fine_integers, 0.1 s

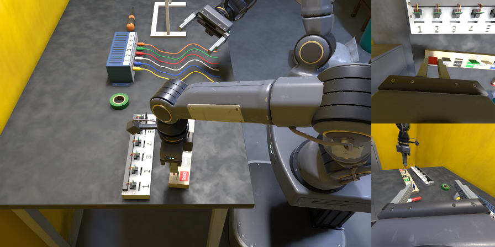R 441 -177 979, 55 82 -15, 81 -49 31, 110. L 463 228 878, 0 0 -100, 1 -100 0, 24. Camera 393 639 1517, 7 -65 -76, -99 -10 0
44125,-17701,97873,-16751,-12728,-17188,11000,46289,22817,87824,31389,200,48,2381

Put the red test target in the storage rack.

44138,-17713,97863,-16749,-12733,-17199,11000,46092,23018,86736,31402,208,24,1281
